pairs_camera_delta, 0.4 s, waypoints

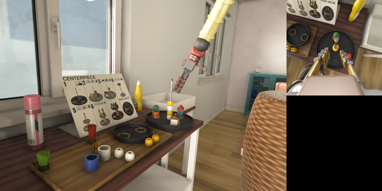R 206 -44 1036, -42 86 29, 31 -17 94, 43. Base. Camera 361, 4 -98 -19

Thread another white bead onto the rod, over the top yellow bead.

position x=-23 y=+21 z=-137 rotation rx=-1.8 ry=-2.7 rz=-6.4 | base forward=+0 left=+0 turn_left=+0.0
